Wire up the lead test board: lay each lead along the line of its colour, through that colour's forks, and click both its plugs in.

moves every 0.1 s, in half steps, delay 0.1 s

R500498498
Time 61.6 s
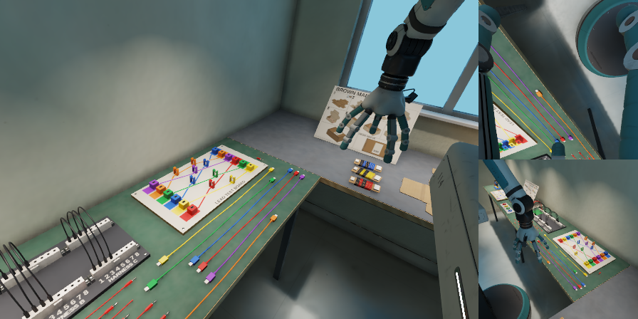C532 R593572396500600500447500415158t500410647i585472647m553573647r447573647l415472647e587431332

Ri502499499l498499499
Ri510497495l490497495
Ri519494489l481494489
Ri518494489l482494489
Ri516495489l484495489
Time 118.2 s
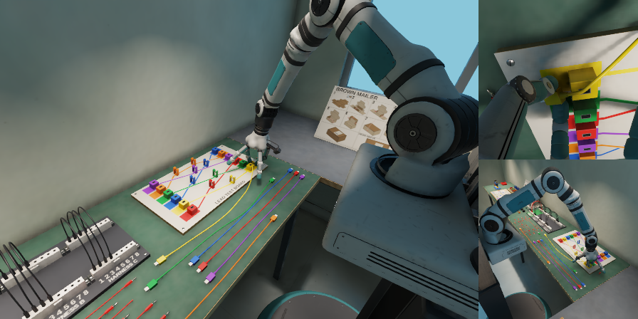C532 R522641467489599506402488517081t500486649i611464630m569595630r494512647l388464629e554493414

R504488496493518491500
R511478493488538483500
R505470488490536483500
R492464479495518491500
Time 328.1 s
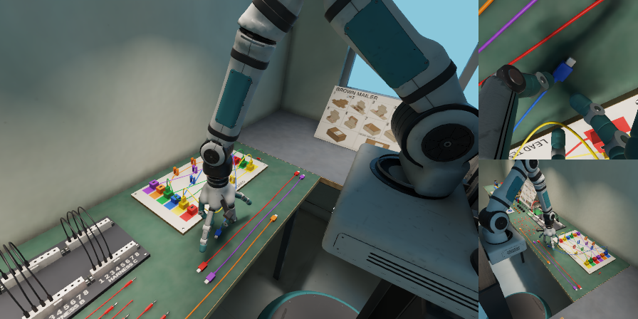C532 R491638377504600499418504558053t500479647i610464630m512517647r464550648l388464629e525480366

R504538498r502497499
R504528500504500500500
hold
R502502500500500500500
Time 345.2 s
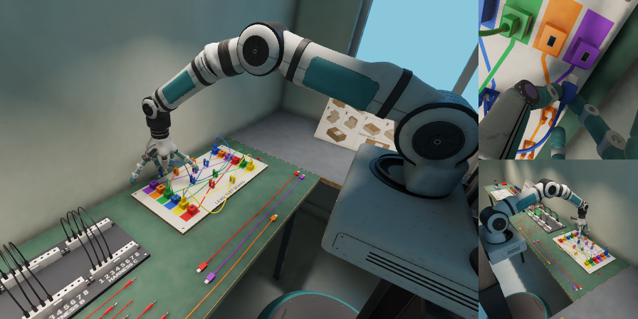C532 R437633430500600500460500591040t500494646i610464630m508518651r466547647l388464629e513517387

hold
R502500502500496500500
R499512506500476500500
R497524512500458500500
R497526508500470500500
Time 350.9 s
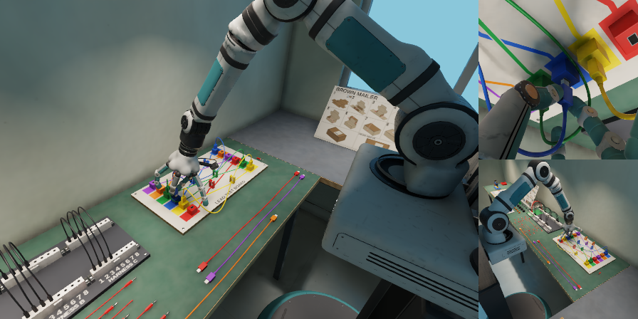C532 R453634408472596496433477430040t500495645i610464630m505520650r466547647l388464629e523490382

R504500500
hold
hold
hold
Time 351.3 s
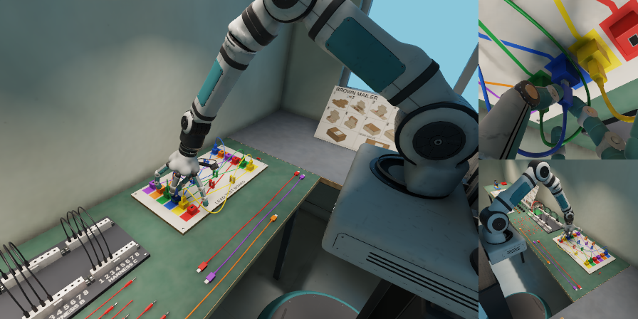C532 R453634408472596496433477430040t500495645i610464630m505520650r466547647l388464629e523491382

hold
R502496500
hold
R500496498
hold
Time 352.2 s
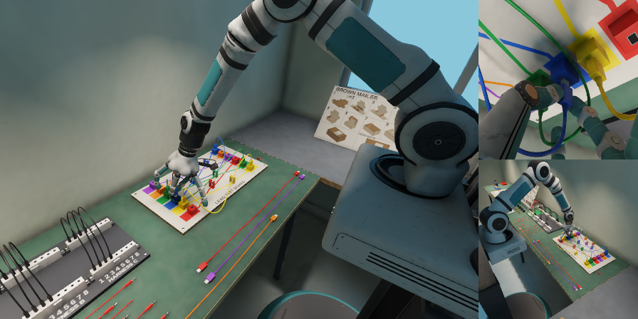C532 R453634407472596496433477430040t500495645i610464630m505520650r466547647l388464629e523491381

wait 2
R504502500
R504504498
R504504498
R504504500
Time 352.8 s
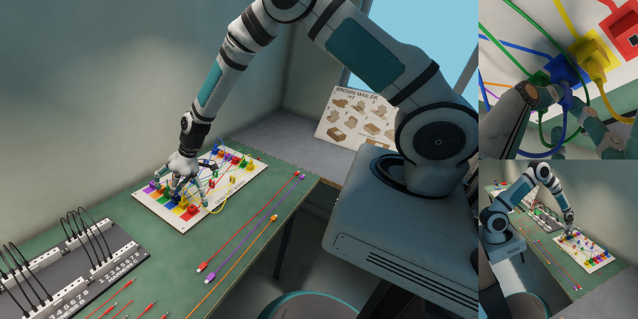C532 R453634407472596496433477430039t500495645i610464630m505520650r466547647l388464629e523491382

R504504500
hold
hold
R504504498
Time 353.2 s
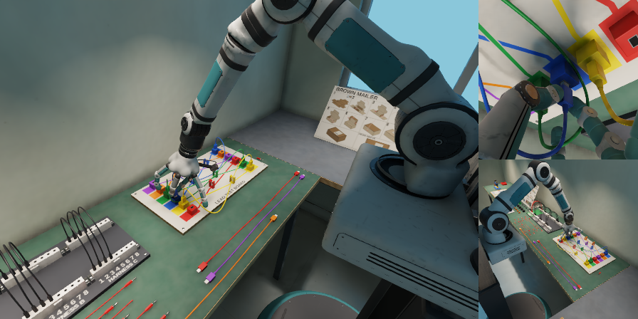C532 R453635407472596496433477429039t500496645i610464630m505521650r466547647l388464629e522491382

R506506499
hold
R506506501
hold
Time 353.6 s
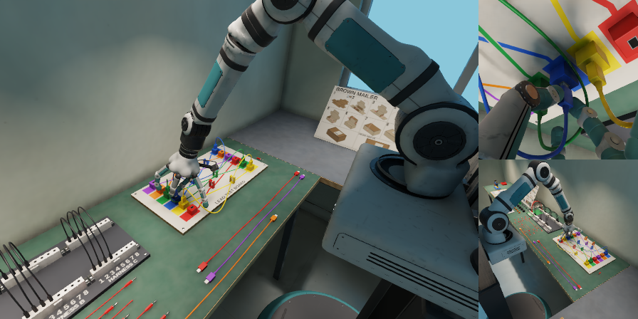C532 R453635407472596496433477429039t500496644i610464630m504521650r466547647l388464629e522491382

R504506500
hold
hold
R502502500
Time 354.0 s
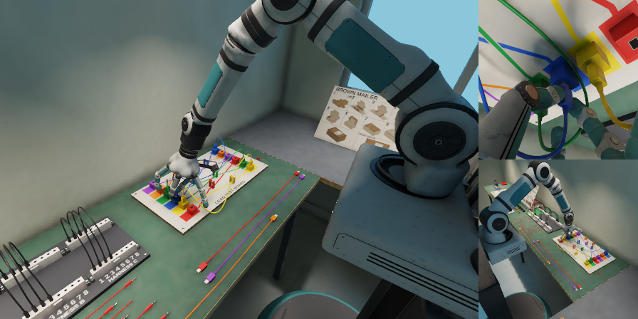C532 R453635407472596496433477430039t500496644i610464630m504521650r466547647l388464629e522491382

R502500500
R502500500
hold
hold
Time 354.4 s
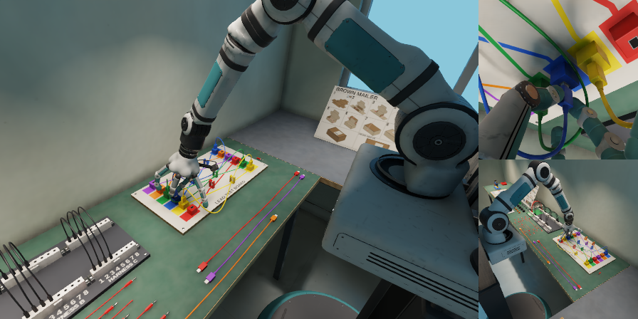C532 R453635407472596496433477430039t500496644i610464630m504521650r466547647l388464629e522491382

Rt500489501m505507501r507490501
Rt500490500m506505500r504494503
Rt500490499m507504500r504494502
Rt500490502m508504500r505493502
Rt500495502m508503499r507491500
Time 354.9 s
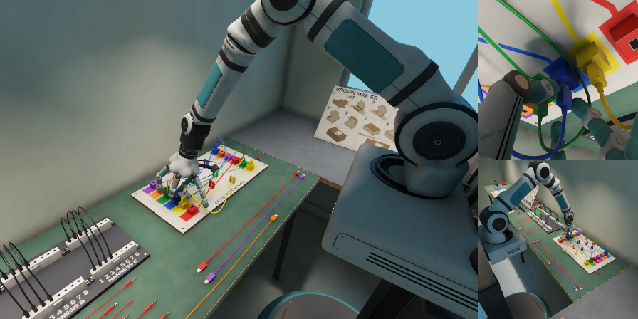C532 R453635407472596496433477430044t500487644i610464630m509525650r470541649l388464629e522492382

Rt500499503m507502499r507491500
Rm505500498r507490499
Rm502498498r507490499
Rt500501500r507490498
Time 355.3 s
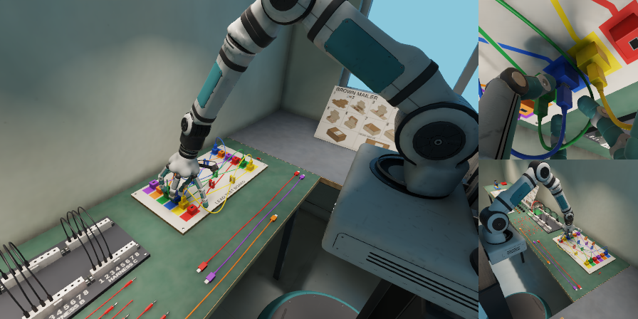C532 R453635407472596496433477430041t500483647i610464630m517526649r478530649l388464629e522492382

Rr507491498
Rm501500499
hold
R502496500
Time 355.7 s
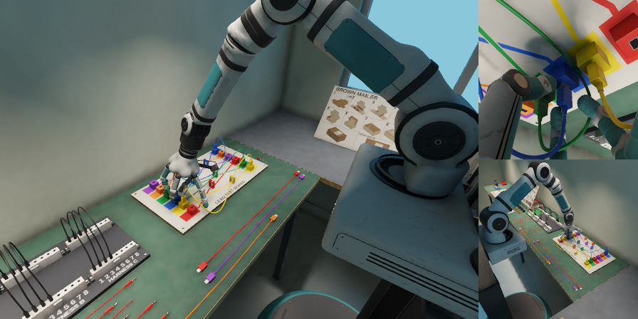C532 R453635407472596496433477430031t500483647i610464630m517524647r486520647l388464629e522491382

R502492500
R502490500500500498500
R500488498501500488500
R496490496502502478500
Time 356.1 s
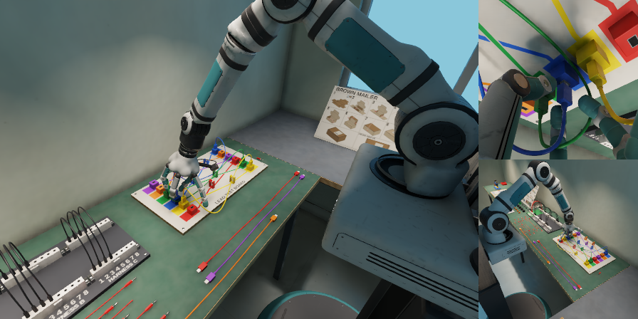C532 R453634407473596496433478429030t500483647i610464630m518525646r487518647l388464629e523491381

R496490496503502472500
R496492496505502470500
R496490498505502472500
R498486496504502482500
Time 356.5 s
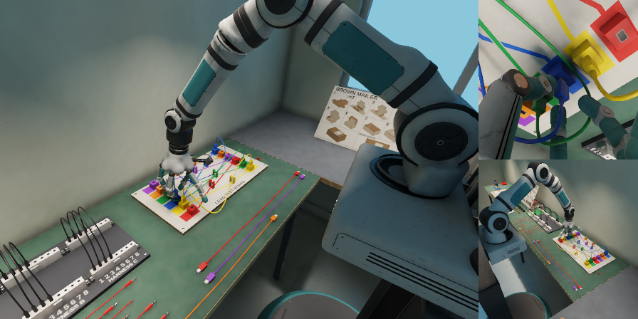C532 R452632406492600498429493430030t500483647i610464630m518525646r487518647l388464629e519494378

R498484496
R500488498500500498500
R502494500
hold
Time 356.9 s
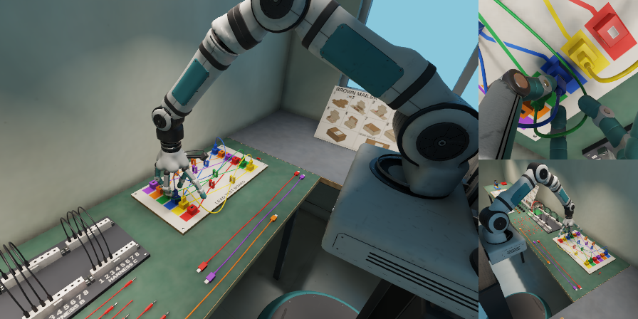C532 R452630406500600500428500430030t500483647i610464630m518525646r487518647l388464629e518495377

R502498500
Rt500502500i503499499m499499500r501498500l499499500
Rt500506500m497496500r503495500
Rm495494500r505493500
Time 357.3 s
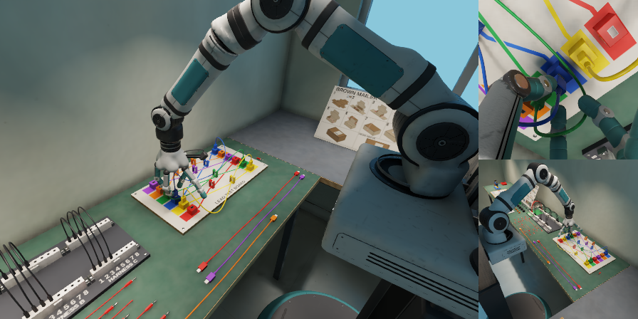C532 R452630406500600500428500430029t500485647i613463629m518524646r487517647l387463629e518495377

Rm494492500r504495499
Rm493491500r504495499
Rm493490500r503496500
R502498500t500505498m499498499r502497499
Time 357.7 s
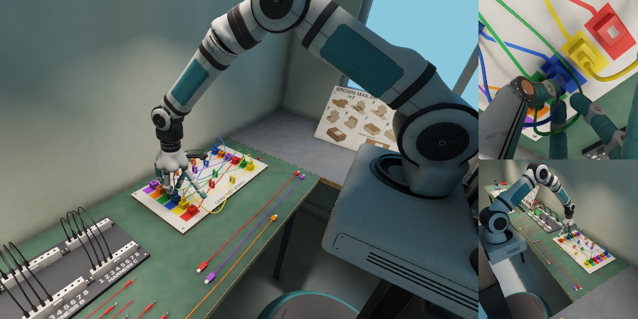C532 R452630406500600500428500430013t500489647i612464630m511516647r492511647l387463629e518495377

Rt500516491i498500501m494492493r507490493l502501502
Rt500499500i501500499m498497500r501499500l500501500
Rm499499502r499501501
Rm500500503l499500499
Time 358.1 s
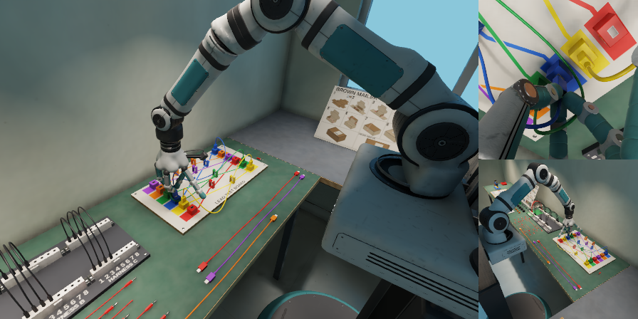C532 R452630406500600500428500430004t500493645i610464632m508510645r494509646l388464630e518495377

Ri504499496m498498500r501500500
Rr501499500
R502500500
hold
R504504500
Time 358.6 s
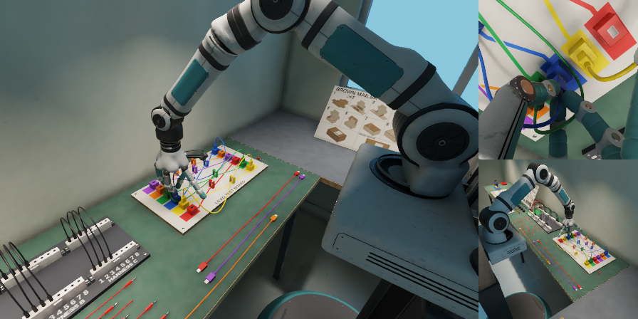C532 R452630406500600500428500430006t500490647i611464631m507509647r493508647l387464629e518495377

R504506500
R506510501
R506514501
R508518499r500501500
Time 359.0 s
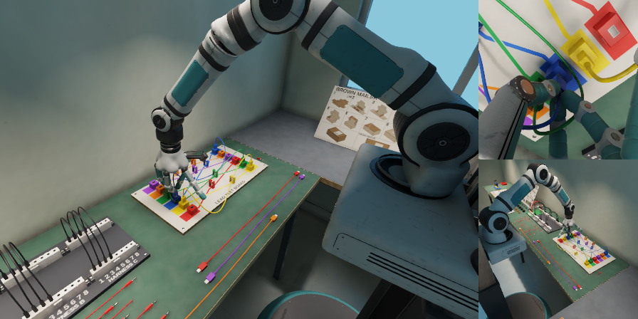C532 R452631406500600500428500430004t500490647i611464631m506507646r494508646l387464629e517495377

R508520499m500502501
R508522501r500502501
R508520501m500502502
Rr499503502
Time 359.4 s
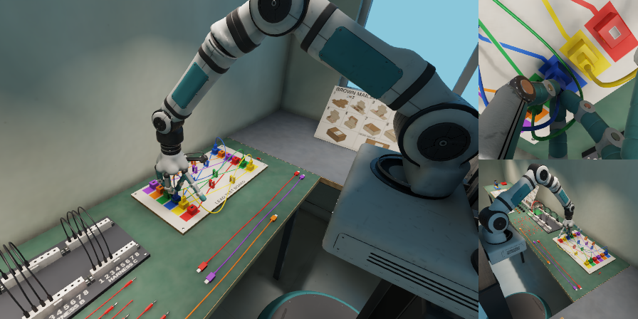C532 R452632405500600500428500430003t500489647i611464631m506507645r495507645l387464629e517496377

Rm500504503
Rr499504503
Rm501505503
Rr499505503
R508518501t500499500m502507503r498506503
R506510501t500495500m504511504r495510504
R502500500t500492500m507515503r492514503
R502498498t500490500m510518503r489518503
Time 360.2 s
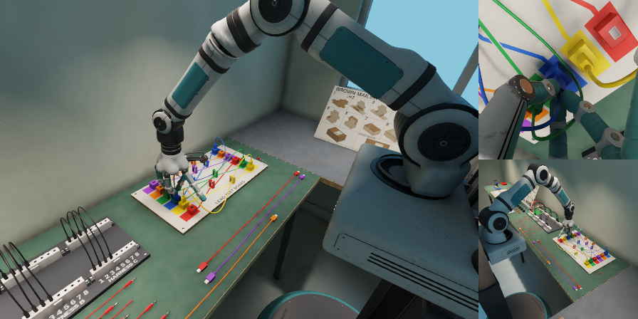C532 R452632405500600500428500430005t500488647i611464631m506508645r494508646l387464629e517496377

R502498498m508512501r492511501
Rm503501499r498501499
R502494500m500496499r501496499
R502490500m499496499r502496499
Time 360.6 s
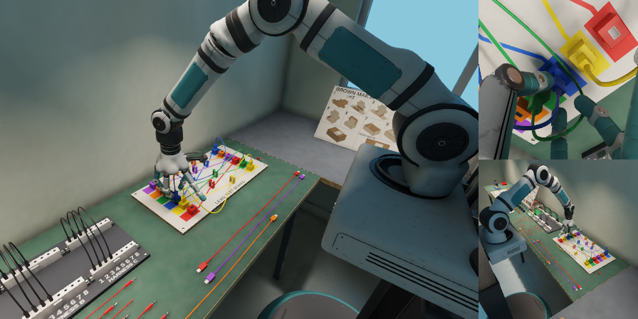C532 R452632405500600500428500430034t500478647i611464631m514522648r485522648l387464629e517496377

R502486500
R504478500m499499500
R502466500
R502444502
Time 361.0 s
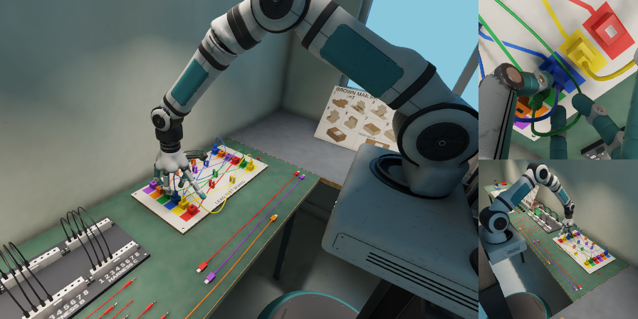C532 R452629405500600500428500430029t500478647i611464631m514519647r487518647l387464629e518494376

R502426502
R502424500
R504436500r501499499
R504462500
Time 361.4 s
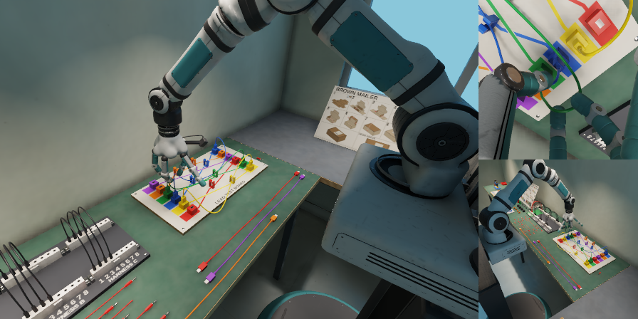C532 R452616405500600500428500430029t500478647i611464631m513518647r486519648l387464629e523486374

R502486500
hold
hold
hold
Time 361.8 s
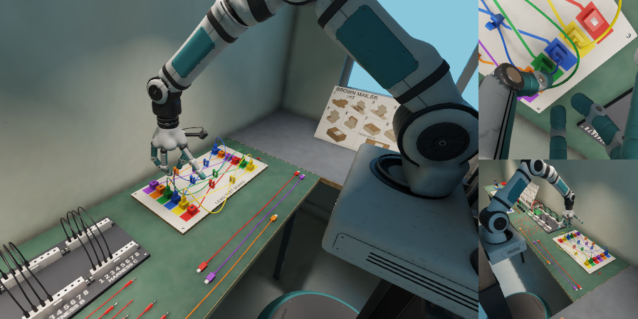C532 R452611405500600500428500430028t500478647i611464631m513518647r487518647l387464629e524484373

hold
R517498526500514502500t500503500i502499498m498497500r502498500
R533498552500530502500t500505500m497495500r503496500
R545496571500540500500t500505500m497495500
R552496580500546500500t500501500m499499500r500499500
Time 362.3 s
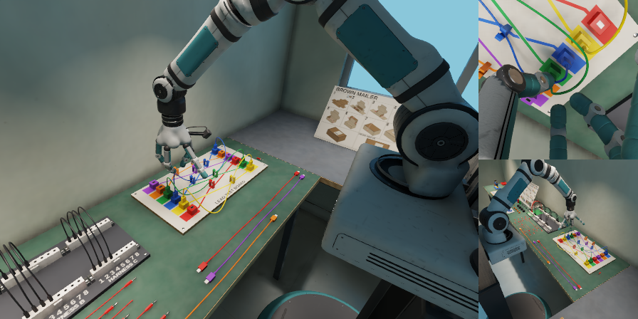C532 R455611411500600500421500439024t500480647i611464631m512516647r488516647l387464629e526483376

R555496586500550500500t500504498i500500499m497496498r502497498l501500501
R555496586500550500500t500502500i501499499m499499500r501499500l500499500
R553500586500550500500t500502499m498498499r501498499l501500500
R555504586500550500500t500506497i500500499m496495497r503496498l503501502
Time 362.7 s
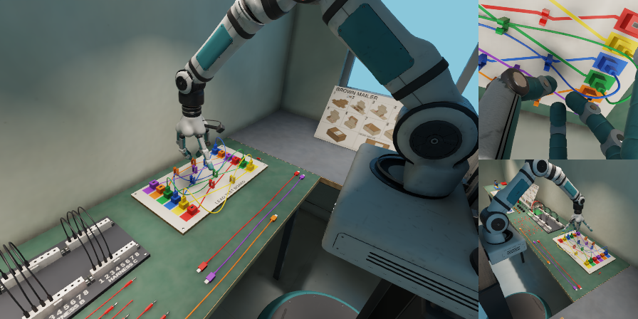C532 R466610429500600500404500471016t500485646i610464632m509512646r490513646l387463629e532483384

R556512584500550500500t500500501i502500498m500501500r500500501l499500499
R556518582500552500500t500500501i501500499m500499500r501500500l498500499
R556524580500552498500t500503498i498501502m498497498r502497498l502501502
R554528578502550498500t500498501i501500499m501501501r500500501l499500500
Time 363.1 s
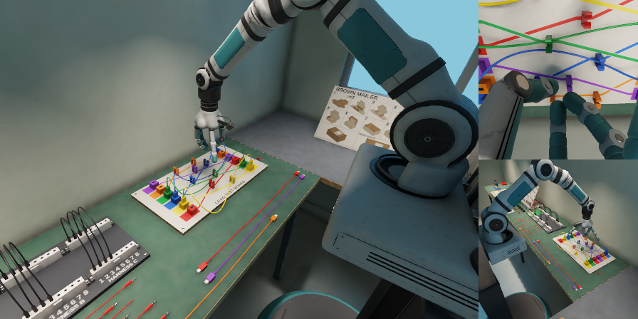C532 R478613447500600499401500510013t500486646i612464630m508511646r491512646l387463629e536486394

R544548563502542500500
R530568541502532502500i502499498m502503502l498499498
R516580518500520500500
R508580505500510500500
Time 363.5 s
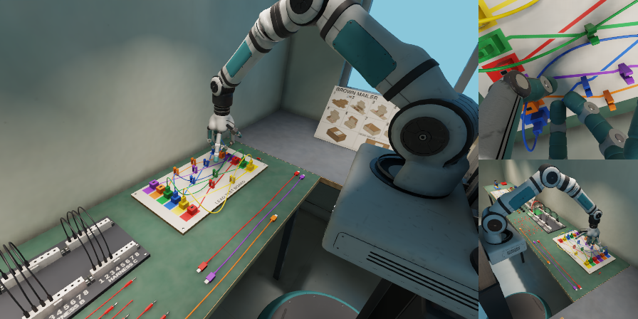C532 R487624461500600499409500541014t500485647i612464629m508511646r491512647l387464629e538494403

R507564495
R509546491502500500500
R509532493
R507524495
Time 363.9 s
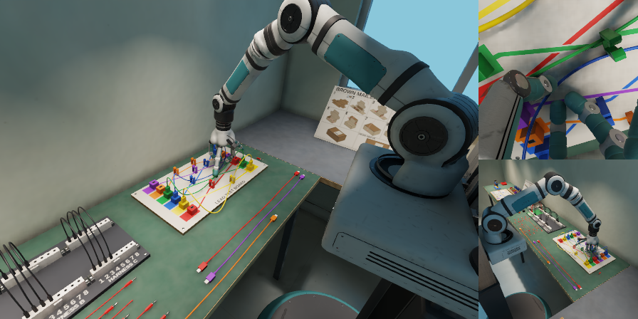C532 R489639461500600499411500545015t500484647i613463629m509512647r491512647l388463629e535503407

R504514498
hold
hold
R500496498
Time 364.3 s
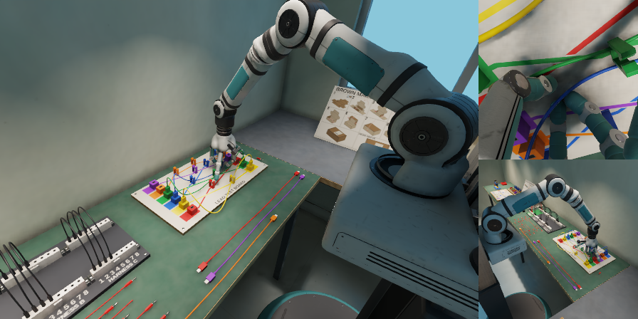C532 R489642461500600500411500545015t500484647i613463629m509512647r491512647l388463629e535505408

hold
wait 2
R500498498
hold
hold
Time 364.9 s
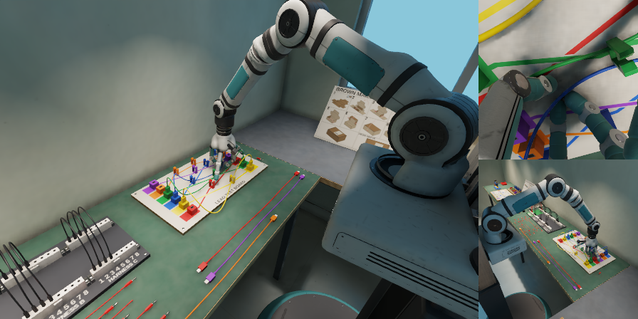C532 R489642461500600500411500545015t500484647i613463629m509512647r491512647l388463629e535505408

hold
Rt500504500m498497500r503497500
Rt500506500m497496500r504495500
Rt500506500m497496500
Rt500506499m497496499r504495499
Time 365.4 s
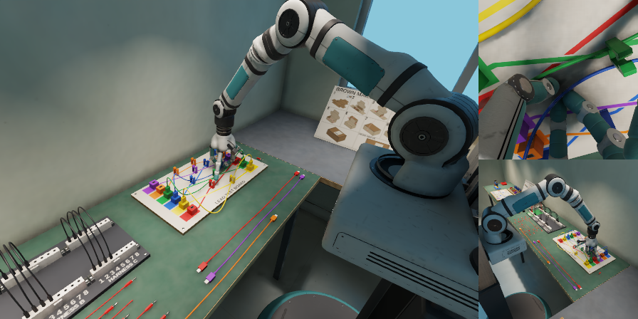C532 R489642461500600500411500545008t500489647i613463629m507510647r493510648l388463629e535505408

Rt500506499m496495500r505494501
Rt500505500m495495502r505494501
Rt500505500m494494501r506493499
Rt500507500m493493498
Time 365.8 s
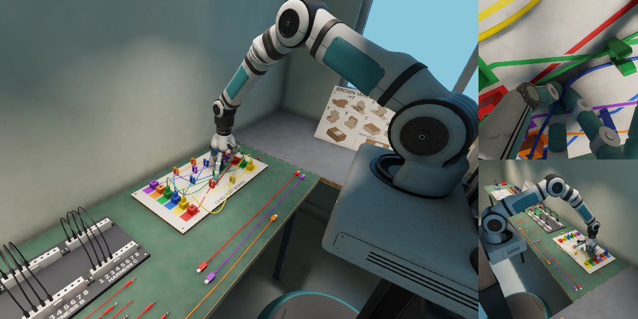C532 R489642461500600500411500545000t500493648i613463629m507507650r494506650l388463629e535505408

Rm495495497r504497498
Rt500510494i498501502m492491495r508493495l502501502
Rt500515490i494502505m488487492r511488492l506502505
Rt500517488m487484490r513486490
